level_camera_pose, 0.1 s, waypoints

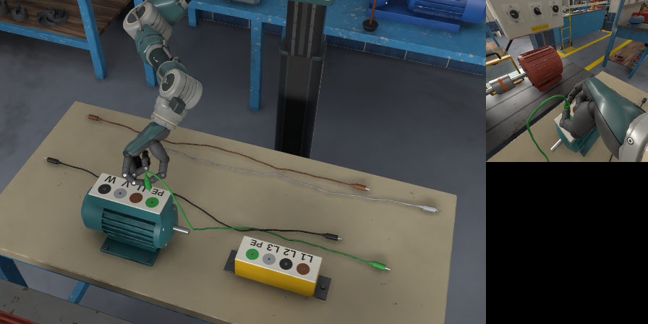R -203 934 763, 14 78 -61, -97 0 -23, 3, tips 17 34 106, 18 58 108, 6 45 63, -10 43 57, -22 42 51. Base. Camera 1163, 0 75 67, 100 0 0
R449733441514578439403500477003t500500500i500500500m500500500r500500500l500500500 B500500500

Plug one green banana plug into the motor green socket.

R449734441514579440403499476000t500506497i501493497
